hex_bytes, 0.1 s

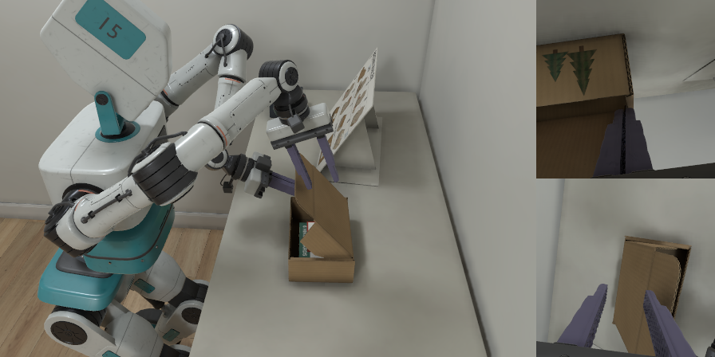R 97 646 878, 34 94 -2, -94 35 6, 50. L 78 797 1021, 90 43 -5, 5 1 100, 2. Base. Camera 893, -2 59 81, 100 3 0

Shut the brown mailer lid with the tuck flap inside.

8008A880E7D380A809848800800800800800800FF7800800800
